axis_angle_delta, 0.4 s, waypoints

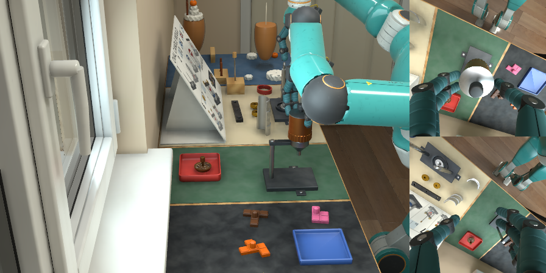R 379 -205 257, 0 0 -100, -64 77 0, 65, tips 0 -41 146, 12 41 147, -12 41 147. L 400 10 191, 0 0 -100, -33 94 0, 59, tips 0 38 145, 12 -38 147, -12 -38 147. Base. Camera 651 1365 836, -1 -89 -46, -100 2 -2

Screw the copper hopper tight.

right position: 0.0 0.0 0.0; gripper: 6.5; thumb: 0.0 0.0 0.0; index: 0.0 0.0 0.0; middle: 0.0 0.0 0.0
left position: -0.9 3.0 7.0; rotation: -0.23 0.23 -0.95 0.6; gripper: 8.6; thumb: 0.0 1.4 0.0; index: 0.0 -1.2 0.0; middle: 0.0 -1.3 0.0
base: 0.0 0.0 0.0
